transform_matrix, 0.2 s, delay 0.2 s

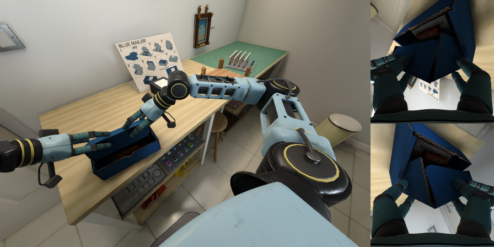R 473 -89 931, 34 63 -70, -54 74 40, 85, tips 18 -53 131, 19 48 132, -19 46 132, -19 -45 132. L 478 56 933, 32 -65 -69, 57 71 -41, 83, tips 19 51 131, 19 -49 131, -19 -50 131, -19 50 131. Base. Head -36 47. Camera 117 -47 1275, 55 -40 -73, -59 -81 0
right matrix: -0.770 -0.539 0.343 0.473 -0.239 0.741 0.628 -0.089 -0.592 0.401 -0.699 0.931; gripper: 0.085; thumb: 0.018 -0.053 0.131; index: 0.019 0.048 0.132; middle: -0.019 0.046 0.132; ring: -0.019 -0.045 0.132
left matrix: -0.758 0.570 0.317 0.478 0.265 0.714 -0.648 0.056 -0.596 -0.407 -0.692 0.933; gripper: 0.083; thumb: 0.019 0.051 0.131; index: 0.019 -0.049 0.131; middle: -0.019 -0.050 0.131; ring: -0.019 0.050 0.131
base: 0.000 0.000 0.000
head: -0.630 0.818

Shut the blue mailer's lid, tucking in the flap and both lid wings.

right matrix: -0.737 -0.525 0.425 0.468 -0.270 0.805 0.528 -0.090 -0.619 0.275 -0.736 0.921; gripper: 0.078; thumb: 0.018 -0.047 0.131; index: 0.020 0.047 0.131; middle: -0.019 0.045 0.132; ring: -0.019 -0.043 0.131
left matrix: -0.725 0.559 0.402 0.474 0.295 0.779 -0.553 0.057 -0.622 -0.282 -0.730 0.923; gripper: 0.067; thumb: 0.019 0.046 0.132; index: 0.019 -0.044 0.131
